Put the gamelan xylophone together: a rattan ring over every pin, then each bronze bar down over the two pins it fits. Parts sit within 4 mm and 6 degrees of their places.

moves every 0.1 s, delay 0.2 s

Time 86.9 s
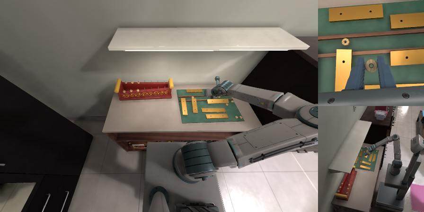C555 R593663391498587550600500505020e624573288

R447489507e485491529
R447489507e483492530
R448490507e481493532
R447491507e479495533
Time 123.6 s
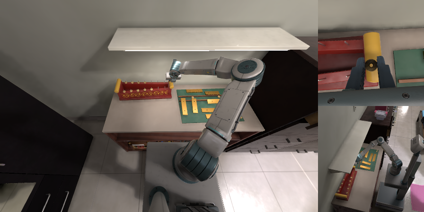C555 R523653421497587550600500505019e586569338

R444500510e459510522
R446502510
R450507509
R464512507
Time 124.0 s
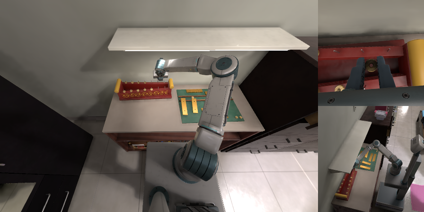C555 R499653426498587550600500505019e569572349

R479514504
R492510501
hold
R500500500
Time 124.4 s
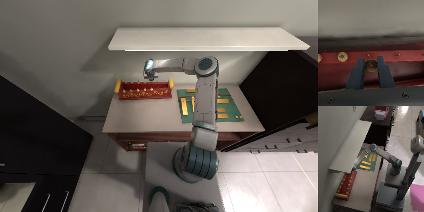C555 R484657428498587550600500505019e556577354

hold
hold
hold
R500502506
R500504512
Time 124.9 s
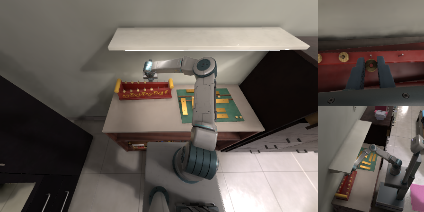C555 R483658428498587550600500505019e555578355

R500507512
R500509508
R500510504
R500512501
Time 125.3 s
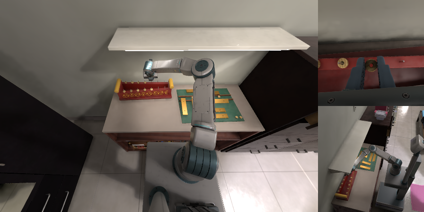C555 R483660432498587550600500505019e553580356

R500513500
R500513500e501510503
R500512500
R500511500
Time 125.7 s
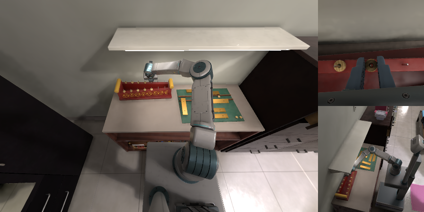C555 R483665433498587550600500505019e552583357

R500506500
hold
hold
hold
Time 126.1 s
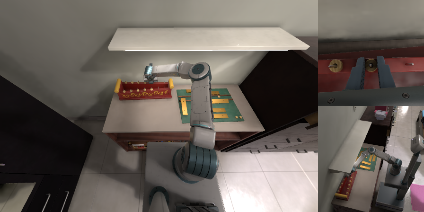C555 R483669433498587550600500505019e553587358

R500500500500500500513
hold
hold
hold
R500498500
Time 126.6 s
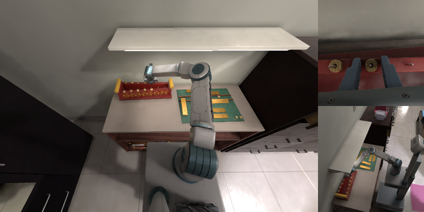C555 R483669433498587550600500505032e552587358

R500487500
R502475499
R512465496
R524463492498500500500
R539473488496501500500e534481485
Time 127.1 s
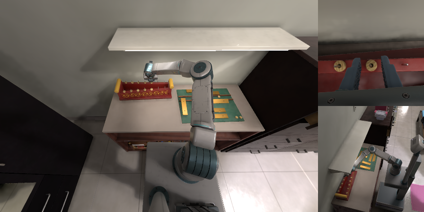C555 R483662433497587550600500505032e553584357

R550488484494501500500
R555498483492501500500
R556501483491502500500
R555501483491502500500e538497481
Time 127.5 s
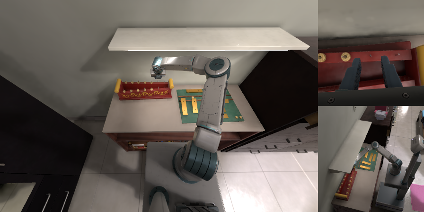C555 R501653428498589545600500504032e566575351

R556502483490502499500e536500481
R556502483489502500500e534502481
R555502483489502500500e531502481
R555505483489502500500e528504482
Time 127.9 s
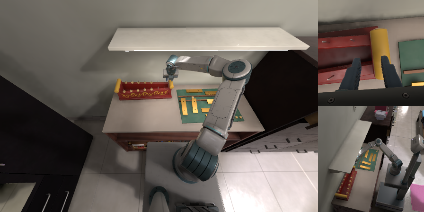C555 R524654421500595532600500501032e583573343

R555509483489501500500e526507483
R553516483490501500500e525511485
R552521484490502500500e523514487
R550525485491502500500e520517490
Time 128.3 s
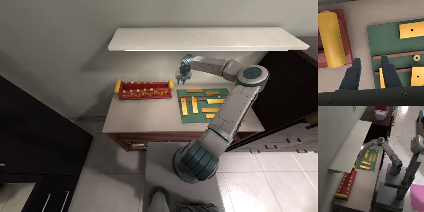C555 R548656414500599517600501500032e595575335

R547529485492502500500e519518490
R543533486493501499500e516519492
R537536488494501499500e513522495
R524533493
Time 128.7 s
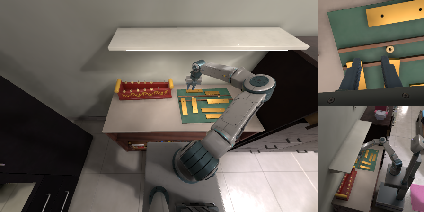C555 R568668407499600504600501497032e605582330

R512526496499500500500
R504514499
R501505500
hold
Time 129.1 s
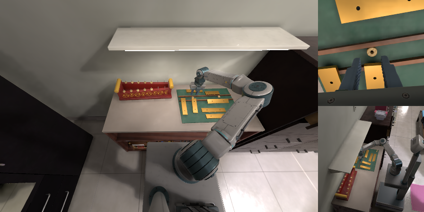C555 R577680405500600500600500497032e609589328

hold
R500507498
R500515495
R500518495
